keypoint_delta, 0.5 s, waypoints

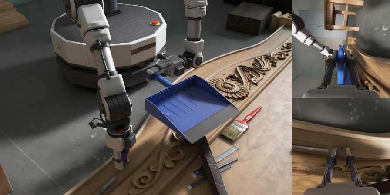R -82 692 620, 1 100 0, 47 0 88, 20. L 15 559 921, -78 -1 -62, -4 100 3, 21. Camera 777, 0 58 81, 100 1 0

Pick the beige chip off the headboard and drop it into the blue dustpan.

R501520499503501498497501501 L500500499501480499499522500
